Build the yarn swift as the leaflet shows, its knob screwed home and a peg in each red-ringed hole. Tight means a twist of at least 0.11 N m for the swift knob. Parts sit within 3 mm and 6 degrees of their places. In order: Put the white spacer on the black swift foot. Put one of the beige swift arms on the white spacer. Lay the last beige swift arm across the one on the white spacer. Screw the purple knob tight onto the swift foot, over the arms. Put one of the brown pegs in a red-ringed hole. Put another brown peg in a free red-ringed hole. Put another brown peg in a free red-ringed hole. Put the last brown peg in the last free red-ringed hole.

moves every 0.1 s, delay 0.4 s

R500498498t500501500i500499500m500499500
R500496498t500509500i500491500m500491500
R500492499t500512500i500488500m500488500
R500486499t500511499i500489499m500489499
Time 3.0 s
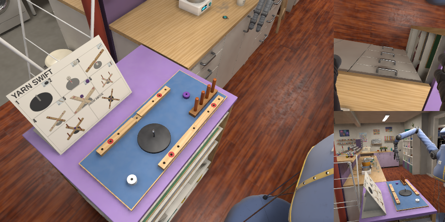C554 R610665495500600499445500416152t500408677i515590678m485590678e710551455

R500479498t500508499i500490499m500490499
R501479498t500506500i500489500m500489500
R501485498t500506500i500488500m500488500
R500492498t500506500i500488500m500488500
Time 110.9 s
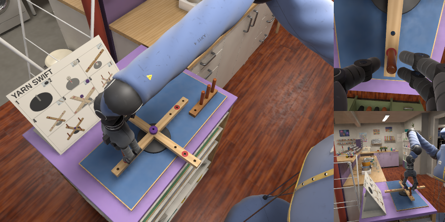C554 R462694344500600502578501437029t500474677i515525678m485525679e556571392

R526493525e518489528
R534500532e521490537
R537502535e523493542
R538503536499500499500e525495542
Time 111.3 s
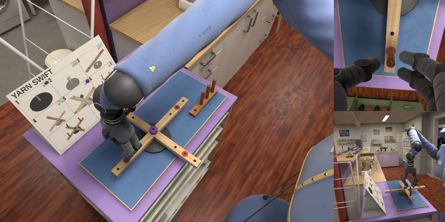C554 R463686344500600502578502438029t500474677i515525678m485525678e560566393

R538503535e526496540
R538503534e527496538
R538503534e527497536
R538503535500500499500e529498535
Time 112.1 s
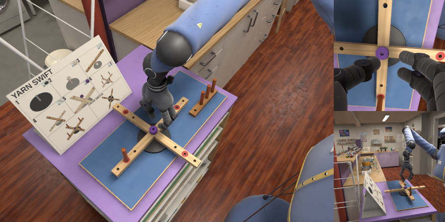C554 R494687374499600501578501438029t500474677i515525678m485525678e583558426

R538503535e535501530
R538504535e536503529
R537503534e537503527
R534503532e535504524
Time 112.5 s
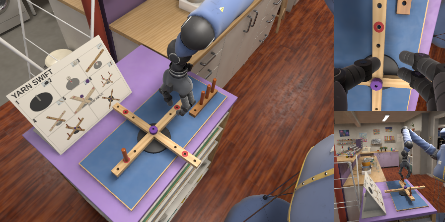C554 R511689390499600500578501438029t500474677i515525678m485525678e599557442

R530502527500500499500e531512527
R521501519e522519527
R513500512e512515518
R506500504
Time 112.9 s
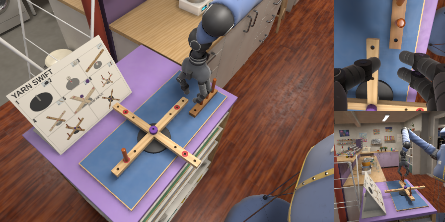C554 R528691406499600500578501438029t500474677i515525678m485525678e616558455

hold
hold
hold
R500501499
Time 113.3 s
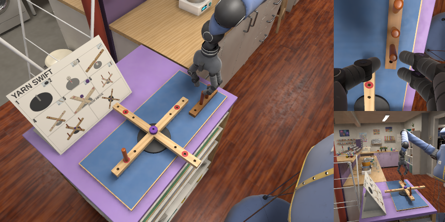C554 R538692416500600500578500438029t500474677i515525678m485525678e627563465

R500505499
R501510498
R501514498
R500516498
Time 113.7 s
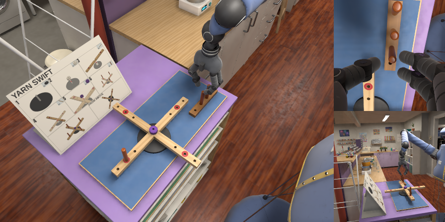C554 R538692416500600500578500438029t500474677i515525678m485525678e627563465

R500516498
R501511498
R501505499e499503501
R501502499
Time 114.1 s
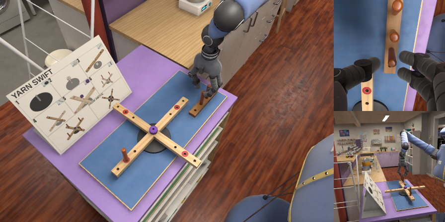C554 R538697416500600500578500438029t500474677i515525678m485525678e625566466

hold
hold
Rt500505500i500495500m500496500
hold
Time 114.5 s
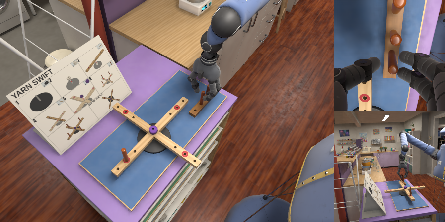C554 R538702416500600500578500438029t500474677i515525678m485525678e623569467

Rt500505500i500495500m500496500
Rt500505500i500495500m500496500
Rt500505500i500495500m500496500
Rt500505500i500495500m500496500
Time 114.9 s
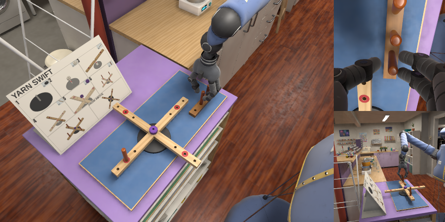C554 R538703416500600500578500438024t500476677i515523678m485523678e623569467

Rt500505500i500495500m500496500
Rt500505500i500495500m500496500
Rt500505500i500495500m500496500
Rt500500499i500495500m500501500
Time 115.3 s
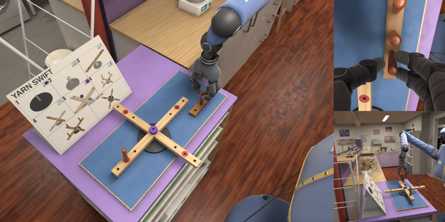C554 R538703416500600500578500438013t500483677i515517678m485519678e623569467

Rt500499500i500495500m500501500
Rt500503499i500500499m500497499
R500496498
R500490498i500501499
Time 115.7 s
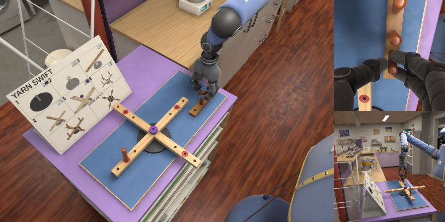C554 R538703416500600500578500438004t500487677i515511678m485516678e623569467

R500481499
R500471499i500499500m500497499
R500470498e512487496
R500478498e508489496
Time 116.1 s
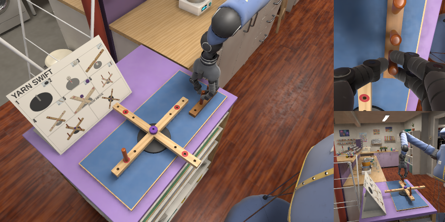C554 R538702416500600500578500438003t500488677i515510677m485516678e623568466

R500487499
R500494499
hold
hold
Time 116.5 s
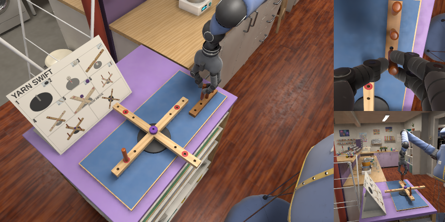C554 R538691416500600500578500438003t500488677i515510677m485517678e628563465

hold
hold
R500499498
hold
R500498498
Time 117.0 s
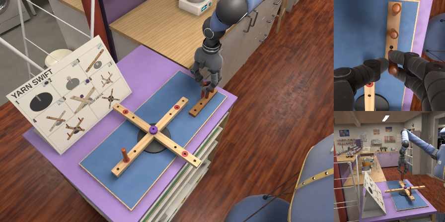C554 R538689416500600500578500438003t500488677i515510678m485517678e629562464

R500498498
hold
R500499498
R495497497
R488495496
R478493493
R468491490
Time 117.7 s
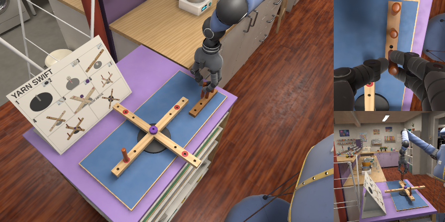C554 R538689415500600500578500438003t500488677i515510678m485517678e628561464

R459491488e468498481
R454492487500500500500e464499478
R453493486e462502478
R453496486e462505478
